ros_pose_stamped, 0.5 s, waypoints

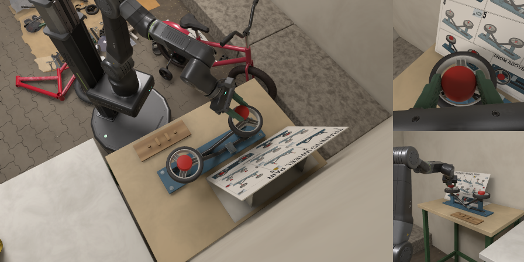R 697 -147 179, 80 6 -59, 6 -100 -1, 51. Camera 688 -628 964, -13 40 -91, 93 36 3
pose: {position: {x: 0.6971, y: -0.1465, z: 0.1790}, orientation: {x: -0.892, y: -0.027, z: -0.451, w: 0.017}}
gripper: {position: 0.0513}

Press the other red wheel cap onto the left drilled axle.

pose: {position: {x: 0.7205, y: -0.1507, z: 0.1791}, orientation: {x: -0.890, y: -0.027, z: -0.454, w: 0.017}}
gripper: {position: 0.0416}
